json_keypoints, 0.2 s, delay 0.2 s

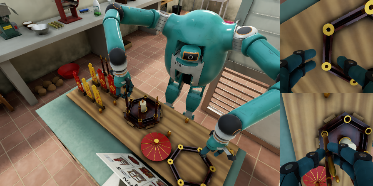R 523 -183 209, -7 1 -100, -98 16 7, 4, tips 0 -10 146, 12 9 147, -12 13 147. L 541 283 84, -1 0 -100, 77 -63 -1, 36, tips 0 27 145, 12 -26 147, -12 -26 147. Base. Camera 960 189 776, -60 -39 -70, -52 85 -2
{"right": {"points": [531.5, -184.3, 328.4, 535.2, -185.3, 207.9, 511.5, -181.5, 209.5], "thumb": [0.0, -10.1, 145.7], "index": [11.5, 9.4, 146.7], "middle": [-11.5, 12.8, 146.8]}, "left": {"points": [542.7, 283.2, 203.6, 563.2, 265.6, 83.4, 519.6, 301.2, 83.9], "thumb": [0.0, 27.4, 145.4], "index": [11.5, -25.9, 146.5], "middle": [-11.5, -26.2, 146.5]}, "base": [0.0, 0.0, 0.000]}

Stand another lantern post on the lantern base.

{"right": {"points": [532.2, -187.3, 300.5, 533.1, -186.8, 180.1, 513.4, -183.5, 181.6], "thumb": [0.0, -7.6, 144.3], "index": [11.5, 7.5, 145.5], "middle": [-11.5, 10.4, 146.1]}, "left": {"points": [542.7, 283.0, 203.8, 563.0, 265.6, 83.6, 519.8, 300.8, 84.1], "thumb": [0.0, 26.6, 145.5], "index": [11.5, -25.7, 146.5], "middle": [-11.5, -25.9, 146.5]}}
